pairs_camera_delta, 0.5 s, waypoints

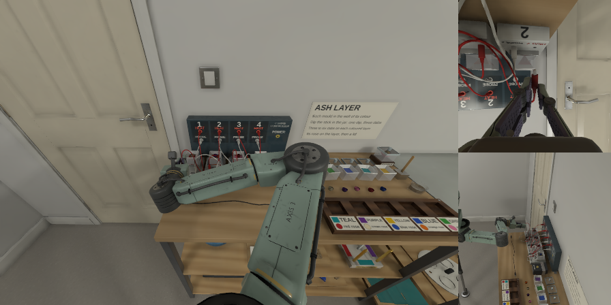R -197 35 658, -12 -33 94, -99 6 -10, 10. Base. Camera 1338, 0 -81 -59

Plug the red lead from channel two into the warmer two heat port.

position x=-4 y=+13 z=+51 rotation rx=+13.8 ry=-0.9 rz=-0.1 grip=-10 | base forward=+0 left=+0 turn_left=+0.0
